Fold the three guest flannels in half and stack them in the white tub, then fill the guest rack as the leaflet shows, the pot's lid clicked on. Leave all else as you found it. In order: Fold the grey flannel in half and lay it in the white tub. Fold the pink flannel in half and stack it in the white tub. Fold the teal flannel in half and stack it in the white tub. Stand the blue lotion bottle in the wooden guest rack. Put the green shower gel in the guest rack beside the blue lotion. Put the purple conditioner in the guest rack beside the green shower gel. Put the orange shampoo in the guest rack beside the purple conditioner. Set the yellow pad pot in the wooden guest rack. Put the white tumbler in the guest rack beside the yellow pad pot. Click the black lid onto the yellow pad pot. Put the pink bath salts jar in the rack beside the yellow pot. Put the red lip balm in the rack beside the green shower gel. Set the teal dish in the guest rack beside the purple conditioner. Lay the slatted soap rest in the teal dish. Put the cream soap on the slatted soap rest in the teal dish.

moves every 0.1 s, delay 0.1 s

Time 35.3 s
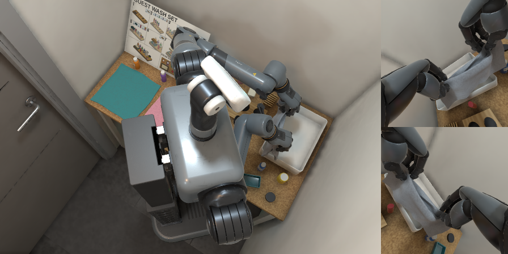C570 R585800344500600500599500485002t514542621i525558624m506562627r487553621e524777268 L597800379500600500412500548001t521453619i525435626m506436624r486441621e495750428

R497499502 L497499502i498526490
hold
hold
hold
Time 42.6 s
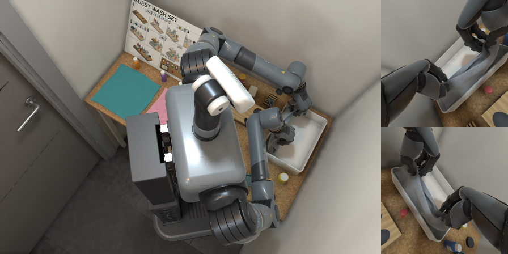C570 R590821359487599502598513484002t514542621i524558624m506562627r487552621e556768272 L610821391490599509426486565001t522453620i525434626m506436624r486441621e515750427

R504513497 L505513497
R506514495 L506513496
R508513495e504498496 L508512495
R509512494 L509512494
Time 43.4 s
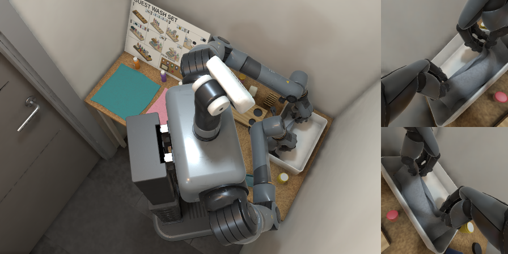C570 R597833355486599503598514484002t514542621i524558624m506562627r487552621e557768270 L616833387489599509425486565001t522453620i525434626m506436624r486441621e523756419

R511510493 L511510493
R511510493 L511510493
R510510493 L511509494
R510510493 L511509494
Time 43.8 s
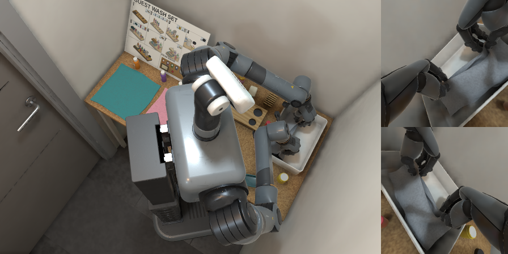C570 R602837352486599503598514484002t514542621i524558624m506562627r487552621e558768269 L621838384489599509426486565001t522453620i525434626m506436624r486441621e528757414

R511509493 L512509493
R511509493 L511509493
R510508494 L510508494
R508507494 L508507495
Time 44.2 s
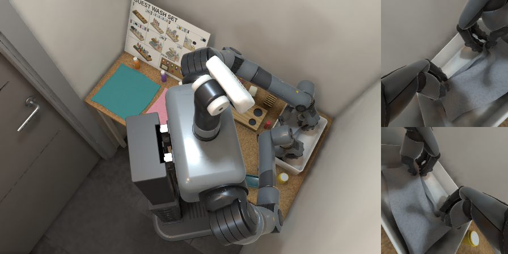C570 R606842349486599503598514484002t514542621i524558624m506562627r487552621e559767269 L626842381489599509425486565001t522453620i525434626m506436624r486441621e534758409

R505505496 L506504497
R503503497 L503503498
R502501499 L502501499
L501500500
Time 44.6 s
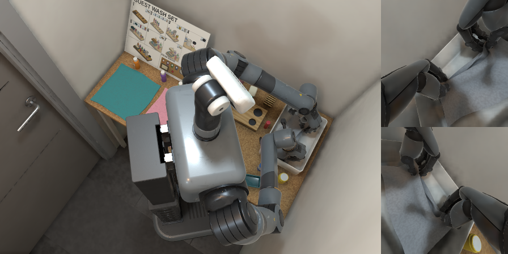C570 R609843348486599503598514484002t514542621i524558624m506562627r487552621e559767269 L628844380489599509425486565001t522453620i525434626m506436624r486441621e536759407

R500500500
hold
Rt507526487m500484493
R499501500t506516493i499489496m500490495r500505500 L500500500501500500500t498490495i499518494m500503499r500497500
Rt504495500i500504499m500502497r499510500 L500501500t496510502i500504497m500496500r499491500
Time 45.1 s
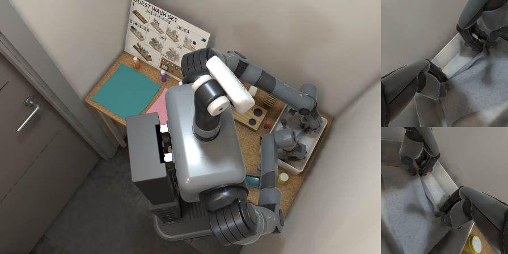C570 R609844348486599503598514484002t514542621i524558624m506562627r487552621e559767269 L628844380490599509425486565001t522453620i525434626m506436624r486441621e536759407

R499502500t503481502i501514500m500510498r498522501 L500502500500500500500t495524504i501494499m500491501r499486500
Rt503478502i501515500m500512498r498518500 Lt495526504i501493499m500491501r499488499
R500501500t501481502i501512501m500510500 Lt497523502i501491500
Rt500492501i500504500m500504500 Lt499509500i500496500m500498500
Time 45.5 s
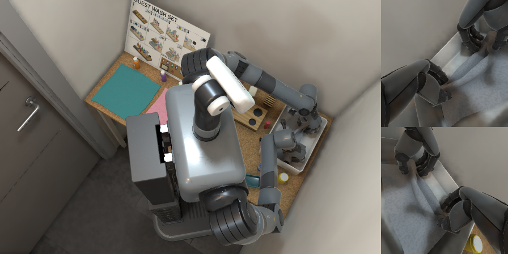C570 R609844348486599503598514484035t517522623i526573624m506573624r485572621e559767269 L628844380490599509425486565035t516479624i526428625m506427625r485427621e536759407

Rt500499500 Lt500501500i500499500
Rm500499500 Lt501497500i500501500
hold
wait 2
R500496500 L500496500
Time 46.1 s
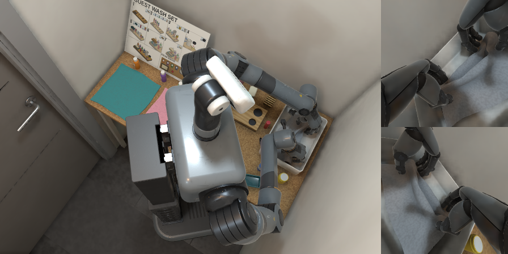C570 R609844348486599503598514484036t517520623i526573624m506573624r485573621e559767269 L628844380490599509425486565036t517480624i526427625m506427625r485426620e536759407

R500491500 L500492500
R501486499 L500486500
R501482499e506497493 L500482500
R500479500 L500479500
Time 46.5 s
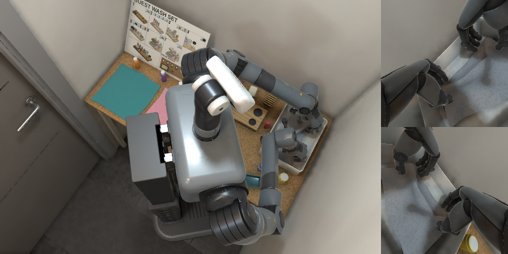C570 R609840348486599503598514484036t517520623i526573624m506573624r485573621e559767268 L628840380490599509425486565036t517480624i526427625m506427625r485426620e535758408

R500477500 L499478499
R499477499 L499477500
R498476499 L498477500499500500500
R496477500499500499500 L496477500499500499500
